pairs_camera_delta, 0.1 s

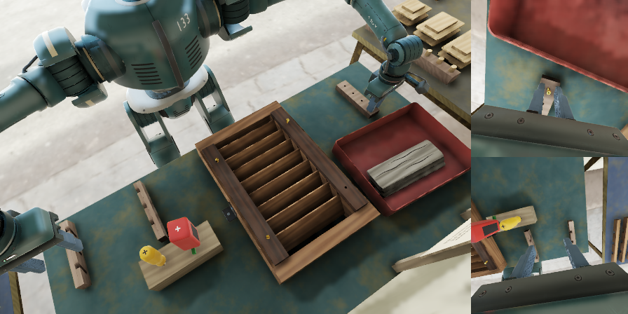R -308 170 469, 8 48 87, -86 48 -19, 56. L 437 -162 857, 8 49 87, -81 55 -23, 20. Base. Camera 743, -8 -49 -87

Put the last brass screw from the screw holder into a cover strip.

R: position x=+0 y=+0 z=+0 | L: position x=+0 y=+3 z=+5 rotation rx=-0.1 ry=-0.1 rz=-0.2 | base forward=+0 left=+0 turn_left=+0.0
